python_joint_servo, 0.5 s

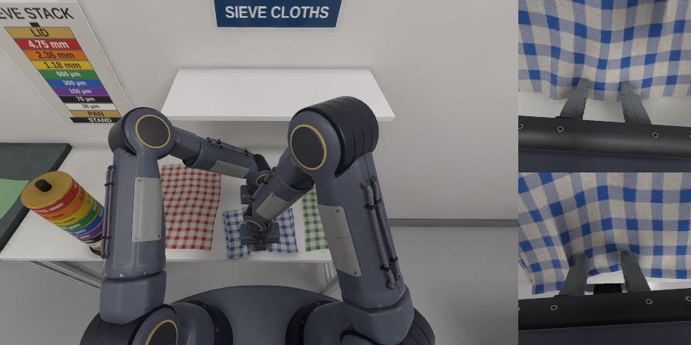R joints -40 56 -8 119 -31 19 63, 320 -1 14, 0 0 -100, 5 -100 0, 39. L joints -8 63 21 94 -56 47 -111, 453 4 14, 0 0 -100, -5 100 0, 39. Torso joints 541. Base. Head 0 52. Camera 48 0 748, 61 0 -79, 0 -100 0
right.servo_j([-0.705, 0.977, -0.140, 2.080, -0.543, 0.332, 1.102])
right.gripper.move(0.039)
left.servo_j([-0.133, 1.105, 0.371, 1.649, -0.978, 0.828, -1.939])
left.gripper.move(0.039)
torso.move(0.541)
base.move(0.000, 0.000, 0.000)
head.move(0.001, 0.909)

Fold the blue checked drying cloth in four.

right.servo_j([-0.704, 0.980, -0.141, 2.080, -0.544, 0.330, 1.102])
right.gripper.move(0.053)
left.servo_j([-0.130, 1.106, 0.369, 1.650, -0.979, 0.825, -1.941])
left.gripper.move(0.053)
